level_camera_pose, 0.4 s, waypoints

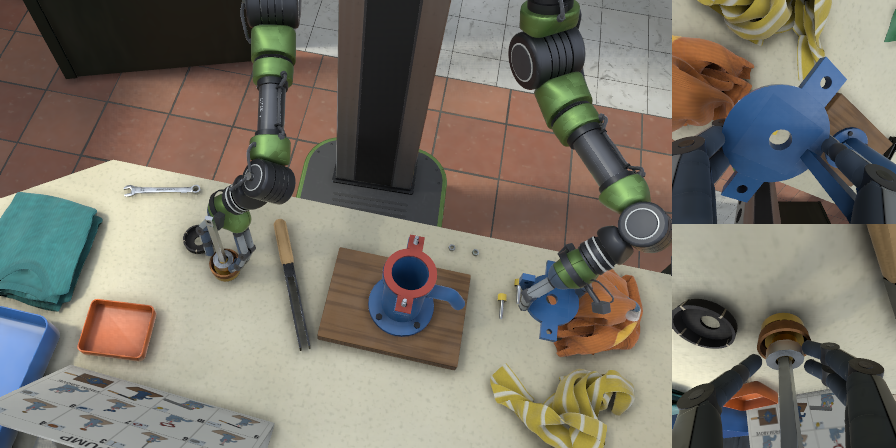R -221 1222 556, -20 89 -41, 88 -2 -47, 44, tips 0 -33 145, 12 28 147, -12 29 146. L 388 1116 425, -19 98 -9, -92 -20 -32, 66, tips 0 43 143, 12 -41 145, -12 -39 145. Camera 1277, 1 89 46, 100 -1 0
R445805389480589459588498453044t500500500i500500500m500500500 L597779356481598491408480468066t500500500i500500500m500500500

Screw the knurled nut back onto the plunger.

R445805390516589457594499533047t500501499i500503500m500502500 L597779356482598491407480468051t500471494i500521498m500515499
